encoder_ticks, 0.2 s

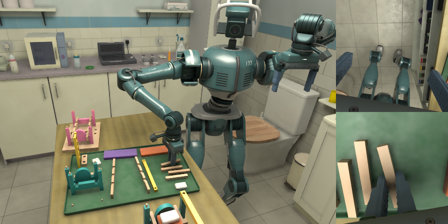R joints 81 72 -103 116 -102 72 -63, 371 -327 21, 0 0 -100, -94 -34 0, 12. L joints 135 12 -112 67 -46 98 -131, 477 62 406, 0 0 -100, 0 -100 0, 110. Torso joints 412. Base. Camera 1202 -458 691, -88 11 -45, 11 99 4
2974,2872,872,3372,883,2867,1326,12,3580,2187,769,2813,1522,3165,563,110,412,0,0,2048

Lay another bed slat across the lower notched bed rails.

2992,2896,886,3390,901,2893,1313,9,3580,2187,769,2814,1522,3165,563,110,412,0,0,2048
